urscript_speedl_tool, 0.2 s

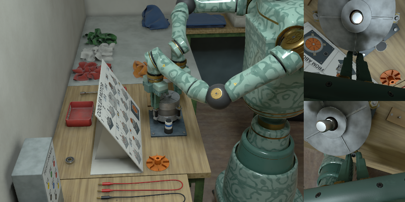R 107 827 1396, 1 100 -1, -59 1 81, 9. L 7 827 1287, -1 100 1, 59 1 -81, 9. Base. Camera 946, 0 53 85, 100 1 0

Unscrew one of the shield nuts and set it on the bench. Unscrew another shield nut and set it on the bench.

speedl(in_tool([0.002, 0.011, 0.000, 0.00, 0.02, -2.21]), a=5) # right
rq_move(240) # right
speedl(in_tool([0.005, 0.015, -0.001, 0.01, 0.00, -2.21]), a=5) # left
rq_move(238) # left
set_base([0.000, 0.000, 0.00])
